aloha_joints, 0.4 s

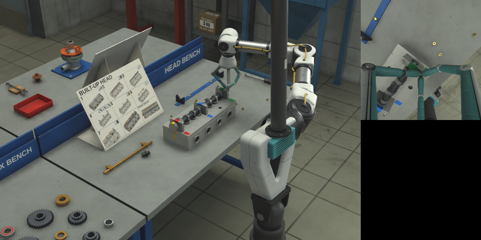R joints 118 64 -109 91 99 -91 -169, 602 -477 122, 0 0 -100, -97 -24 0, 5, tips 0 -9 166, 8 4 167, -8 5 167. Torso joints 278. Base. Camera -750 1268 1388, 58 -61 -54, -73 -69 -2
[2.053, 1.115, -1.908, 1.586, 1.730, -1.581, -2.945, 0.03, 0.000, -0.009, 0.166, 0.008, 0.004, 0.167, -0.008, 0.005, 0.167, 0.278, 0.000, 0.000, 0.000]

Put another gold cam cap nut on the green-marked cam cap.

[2.046, 1.119, -1.908, 1.590, 1.727, -1.573, -2.948, 0.00, 0.000, -0.004, 0.164, 0.001, 0.000, 0.163, -0.001, 0.001, 0.163, 0.278, 0.000, 0.000, 0.000]
